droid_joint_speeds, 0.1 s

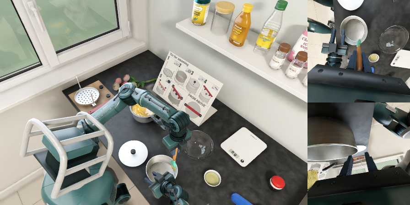R joints 107 46 -116 123 -37 36 114, 314 -10 93, -26 76 -60, -95 -31 2, 36. L joints 116 10 -84 80 114 -103 -5, 427 -9 260, 0 -1 -100, 98 19 0, 13. Torso joints 256. Base. Camera 155 -399 1091, 27 61 -75, 92 -39 1

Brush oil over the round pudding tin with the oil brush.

[-0.16, -0.13, -0.11, -0.03, -0.12, -0.23, -0.03, 0.67, 0.00, 0.01, 0.00, 0.01, 0.00, 0.00, -0.01, 1.00, 0.000, 0.000, 0.000, 0.00]
